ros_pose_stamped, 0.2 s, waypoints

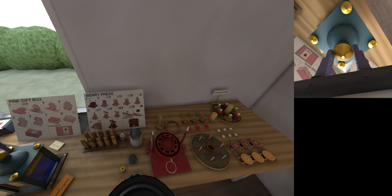R 484 558 254, 1 0 -100, -89 46 -1, 42. Base. Head -7 39. Camera 255 -10 676, 77 -9 -63, -12 -99 0
pose: {position: {x: 0.4844, y: 0.5585, z: 0.2541}, orientation: {x: -0.520, y: 0.854, z: -0.003, w: 0.002}}
gripper: {position: 0.0422}
base: {forward: 0.0000, left: 0.0000, turn_left: 0.000}
head: {pan: -0.122, tilt: 0.679}

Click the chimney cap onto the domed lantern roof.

pose: {position: {x: 0.4844, y: 0.5585, z: 0.2551}, orientation: {x: -0.521, y: 0.853, z: -0.002, w: 0.002}}
gripper: {position: 0.0602}
base: {forward: -0.0001, left: 0.0002, turn_left: 0.000}
head: {pan: -0.124, tilt: 0.679}
